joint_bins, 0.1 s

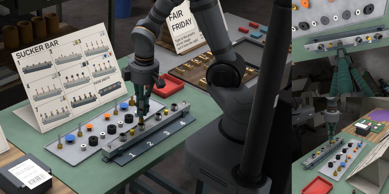R joints 30 -52 19 133 -9 33 -19, 440 21 115, -1 0 -100, 55 -84 0, 6. Torso joints 822. Camera -469 1064 1046, 55 -64 -53, -74 -67 5

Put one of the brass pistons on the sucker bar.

128 128 130 129 129 125 129 0 128
